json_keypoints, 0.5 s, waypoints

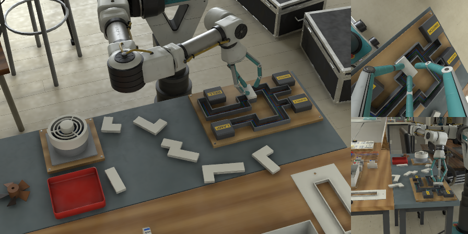R 307 185 59, 8 35 -93, 92 34 21, 30, tips 0 -21 200, 19 11 200, -18 11 200. Camera 1679 -414 1372, -69 17 -70, 27 96 -3
{"arm": {"points": [296.8, 142.5, 171.3, 283.6, 176.2, 54.2, 329.8, 193.3, 64.8], "thumb": [0.0, -21.2, 199.6], "index": [19.1, 10.9, 199.6], "middle": [-18.5, 11.0, 199.6]}}

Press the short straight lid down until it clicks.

{"arm": {"points": [291.2, 124.6, 137.5, 283.4, 183.7, 30.5, 329.2, 193.5, 43.7], "thumb": [0.0, -20.9, 199.7], "index": [17.4, 10.5, 199.6], "middle": [-18.1, 10.3, 199.6]}}
